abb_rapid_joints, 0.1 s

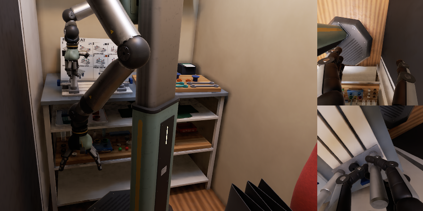R joints 78 22 -109 89 -67 -11 42, 493 -100 914, 0 0 -100, -42 91 0, 24, tips 0 -11 143, 23 -2 143, 0 31 147, -23 -8 140. L joints -49 1 0 97 0 -48 -131, 75 251 671, 0 2 -100, 66 75 1, 126, tips 0 76 145, 23 -74 147, 0 -74 147, -23 -74 147. Torso joints 903. Base. Camera -645 889 1301, 47 -81 -35, -85 -52 6
T_ROB_R: MoveAbsJ [78.1,21.7,-108.6,88.9,-67.0,-10.7,42.1], vmax, fine, tool0;
T_ROB_R: g_MoveTo 24.3;
T_ROB_R: Set_thumb [0.0,-11.1,143.2];
T_ROB_R: Set_index [23.0,-2.0,142.9];
T_ROB_R: Set_middle [0.0,30.9,146.6];
T_ROB_R: Set_ring [-23.0,-8.2,140.2];
T_ROB_L: MoveAbsJ [-49.1,1.4,0.3,97.1,0.2,-48.2,-130.9], vmax, fine, tool0;
T_ROB_L: g_MoveTo 126.1;
T_ROB_L: Set_thumb [0.0,75.7,144.9];
T_ROB_L: Set_index [23.0,-74.1,146.5];
T_ROB_L: Set_middle [0.0,-74.1,146.5];
T_ROB_L: Set_ring [-23.0,-74.1,146.5];
Set_torso [902.8];
Set_base [0.0,0.0,0.0];

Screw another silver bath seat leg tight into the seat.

T_ROB_R: MoveAbsJ [77.6,21.7,-107.7,89.2,-67.9,-11.8,50.1], vmax, fine, tool0;
T_ROB_R: g_MoveTo 9.7;
T_ROB_R: Set_thumb [0.0,10.5,131.2];
T_ROB_R: Set_index [23.0,-2.4,143.2];
T_ROB_R: Set_middle [0.0,5.1,139.5];
T_ROB_R: Set_ring [-23.0,-7.7,139.9];
T_ROB_L: MoveAbsJ [-49.1,1.4,0.3,97.3,0.2,-48.2,-130.9], vmax, fine, tool0;
Set_base [0.1,0.1,0.0];
